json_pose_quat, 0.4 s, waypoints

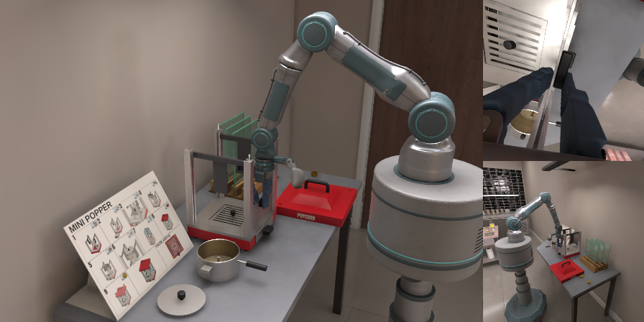R 505 164 146, 0 0 -100, -97 -26 0, 19. Base. Camera -417 1404 959, 59 -71 -39, -77 -64 0
{"arm": {"position": [0.505, 0.164, 0.146], "rotation": [0.001, 0.793, -0.609, -0.002], "gripper": 0.019}, "base": [0.000, 0.000, 0.000]}

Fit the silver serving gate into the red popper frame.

{"arm": {"position": [0.504, 0.164, 0.135], "rotation": [0.001, 0.793, -0.609, -0.001], "gripper": 0.031}}
